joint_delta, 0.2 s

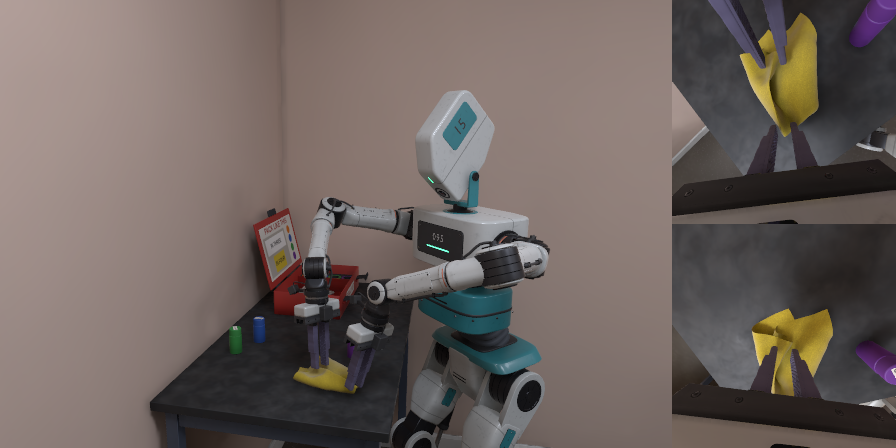R joints 103 13 -119 78 -67 60 129, 519 -25 46, 2 15 -99, -95 -30 -7, 25. L joints 103 33 -118 107 -94 54 1, 480 97 35, 20 -18 -97, -94 -30 -14, 24. Torso joints 323. Base. Camera 1053 1092 669, -45 -87 -19, -89 46 0

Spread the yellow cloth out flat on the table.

R510502505502506510500506 L511508506507511511494506 B500500500
